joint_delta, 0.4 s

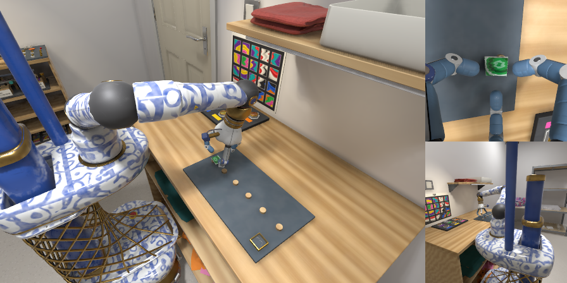R joints -94 -64 -103 96 -52 87 -59, 386 -262 36, -20 20 -96, 49 87 8, 45, tips 0 -31 133, 26 15 132, -26 15 133. Torso joints 438. Base. Camera 66 -732 556, 42 66 -63, 84 -55 -2

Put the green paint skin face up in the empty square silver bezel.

R496490483518485483513501t500500500i500500500m500500500
